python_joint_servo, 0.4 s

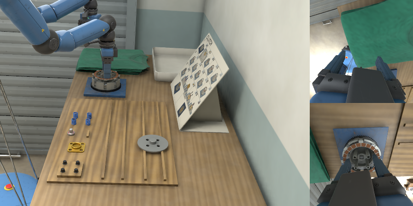R joints -29 28 69 0 -98 41, 538 38 79, 0 0 -100, -21 -98 0, 68. L joints 16 24 86 0 -111 30, 553 352 137, 0 0 -100, 72 -70 0, 94. Torso joints 735. Base. Camera 43 -1519 777, 38 80 -46, 91 -40 7
right.servo_j([-0.505, 0.491, 1.213, 0.002, -1.704, 0.717])
right.gripper.move(0.068)
left.servo_j([0.279, 0.422, 1.507, -0.003, -1.930, 0.521])
left.gripper.move(0.094)
torso.move(0.735)
base.move(0.000, 0.000, 0.000)

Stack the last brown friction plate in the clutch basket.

right.servo_j([-0.506, 0.488, 1.166, 0.002, -1.654, 0.717])
right.gripper.move(0.070)
